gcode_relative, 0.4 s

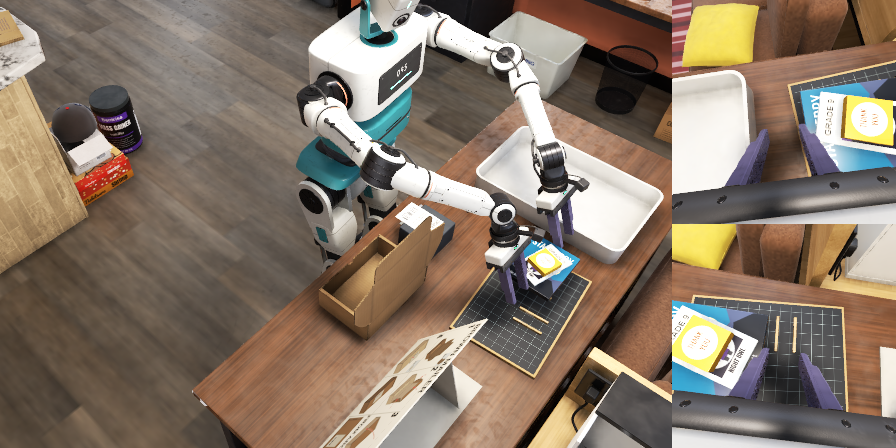R 675 -217 91, 40 -3 -91, -7 -100 1, 49. L 693 24 92, 41 -2 -91, -6 -100 -1, 50. Base. Camera 866 -1209 1408, -40 51 -76, 79 61 0

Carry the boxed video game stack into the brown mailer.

T1 G91 G1 X-10.2 Y-9.8 Z92.2 A-0.1 B-0.2 C2.8 S50.1
T2 G91 G1 X-21.6 Y-9.6 Z91.4 A-0.2 B0.2 C3.0 S50.7
